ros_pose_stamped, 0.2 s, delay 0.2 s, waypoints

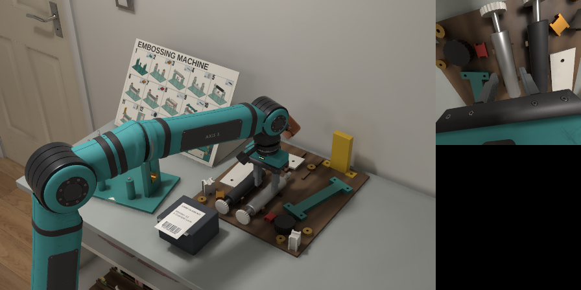R 591 -413 71, 0 0 -100, 36 93 0, 44. Base. Camera -660 -690 1117, 77 26 -58, 29 -96 -3
pose: {position: {x: 0.5913, y: -0.4134, z: 0.0706}, orientation: {x: -0.183, y: -0.983, z: 0.000, w: 0.001}}
gripper: {position: 0.0439}
base: {forward: 0.0000, left: 0.0000, turn_left: 0.000}

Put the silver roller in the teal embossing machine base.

pose: {position: {x: 0.5917, y: -0.4129, z: 0.0403}, orientation: {x: -0.183, y: -0.983, z: 0.001, w: -0.003}}
base: {forward: 0.0006, left: 0.0003, turn_left: 0.000}
